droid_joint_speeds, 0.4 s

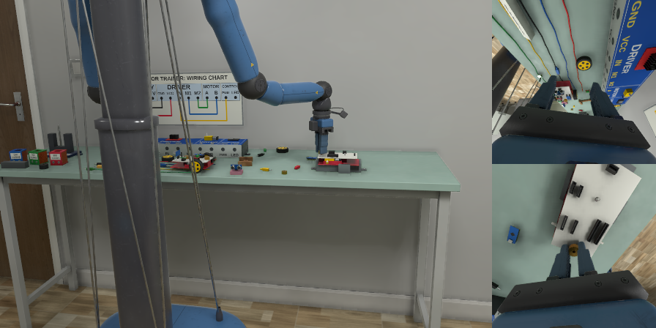R joints 42 17 72 0 -88 -166, 416 -520 877, 0 0 -100, -83 -56 0, 18. L joints 15 10 90 26 -111 -119, 468 224 954, -8 -45 -89, 93 -35 9, 65. Torso joints 819. Base. Camera -1344 -645 1270, 94 23 -24, 23 -97 -3

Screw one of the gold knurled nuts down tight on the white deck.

[0.01, -0.01, 0.01, 0.00, 0.01, 1.51, 0.87, 0.00, 0.00, 0.00, 0.00, 0.00, 0.00, 0.31, 0.000, 0.000, 0.000, 0.000]
